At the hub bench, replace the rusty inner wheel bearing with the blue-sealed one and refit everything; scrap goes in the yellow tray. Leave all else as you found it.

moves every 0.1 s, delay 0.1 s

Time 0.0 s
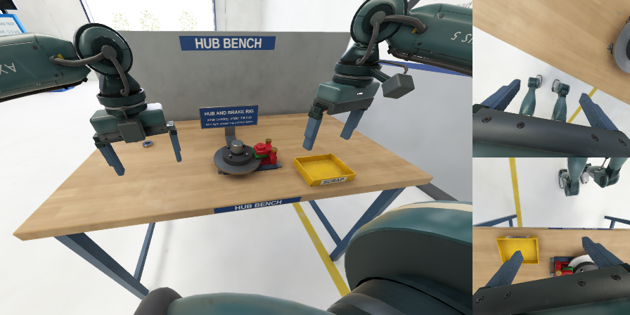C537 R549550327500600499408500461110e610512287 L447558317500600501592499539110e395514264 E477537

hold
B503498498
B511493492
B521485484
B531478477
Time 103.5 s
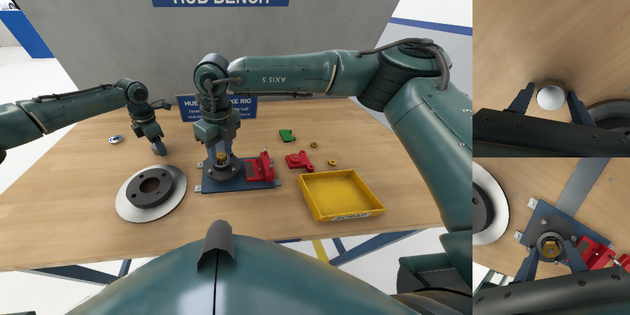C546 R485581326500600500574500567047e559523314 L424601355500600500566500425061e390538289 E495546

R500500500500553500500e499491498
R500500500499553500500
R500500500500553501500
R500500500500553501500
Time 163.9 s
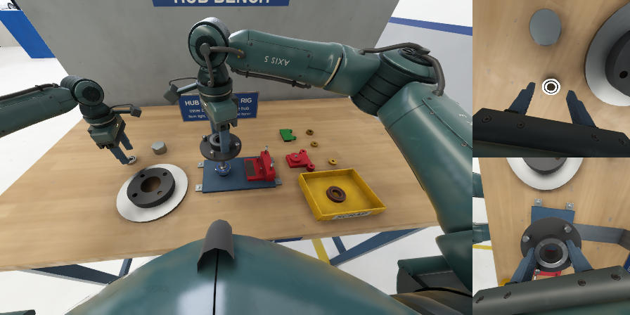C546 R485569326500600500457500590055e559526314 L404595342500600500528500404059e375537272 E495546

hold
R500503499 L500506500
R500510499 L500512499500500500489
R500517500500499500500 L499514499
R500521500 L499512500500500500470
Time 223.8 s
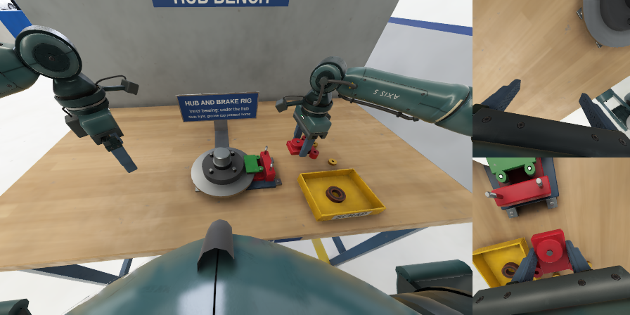C546 R543584338500600500490500599052e605536294 L426570317500600500565500424109e372529267 E495546

R456478486
R454480486
R455482487
R459493488
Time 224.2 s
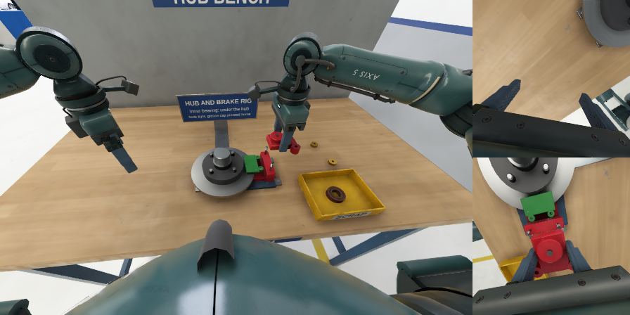C546 R524574332500600500489500599052e594530303 L426570317500600500565500424109e372529267 E495546

R466506489e476497512
R480514494
R493515498
R499510500
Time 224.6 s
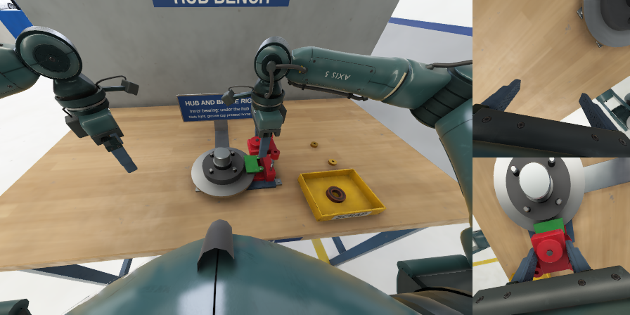C546 R512576329501600500490500599052e584529308 L426570317500600500565500424109e372529267 E495546

hold
hold
hold
R501503500
R501508500500501500500
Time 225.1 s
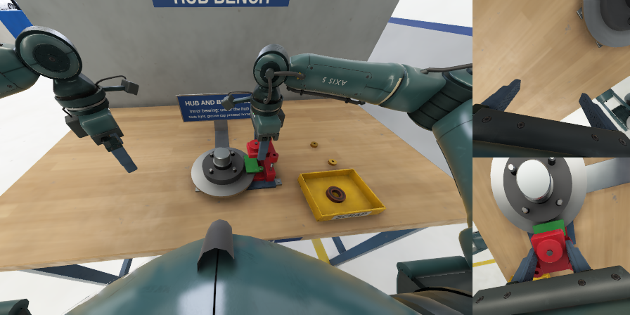C546 R512578329500600500490500599052e584530308 L426570317500600500565500424109e372529267 E495546

R500508500
R500507500
R500508500
R500510500
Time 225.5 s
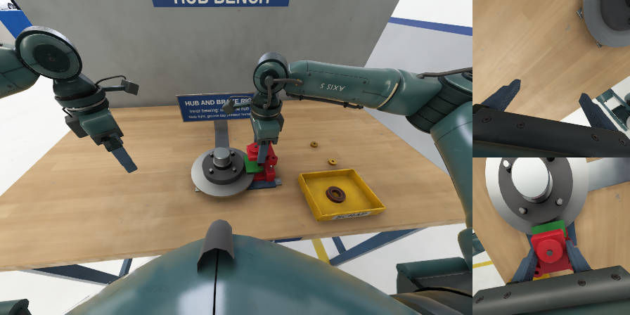C546 R512581329500600500490500600052e584532308 L426570317500600500565500424109e372529267 E495546

R500513500
R500515500
R500513500
R500509500
